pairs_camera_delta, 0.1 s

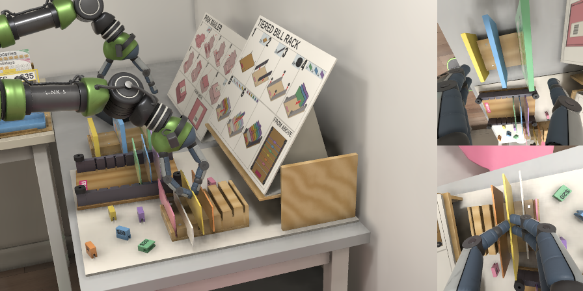R -57 90 1274, 31 94 11, -94 32 -12, 0, tips 0 -7 144, 12 6 146, -12 8 146. L -244 -146 1642, 5 91 41, 100 -5 -1, 126, tips 0 75 145, 12 -74 146, -12 -74 147. Base. Camera 691, -5 -91 -41

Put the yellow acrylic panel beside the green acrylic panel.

R: position x=+1 y=-9 z=-2 rotation rx=-2.8 ry=-4.2 rz=+9.1 grip=+1 thumb thumb_x=+0 thumb_y=+18 thumb_z=-9 index index_x=+0 index_y=-15 index_z=-7 middle middle_x=+0 middle_y=-17 middle_z=-8 | L: position x=+0 y=+0 z=+0 thumb thumb_x=+0 thumb_y=+0 thumb_z=+0 index index_x=+0 index_y=+0 index_z=+0 middle middle_x=+0 middle_y=+0 middle_z=+0 | base forward=+0 left=+0 turn_left=+0.0
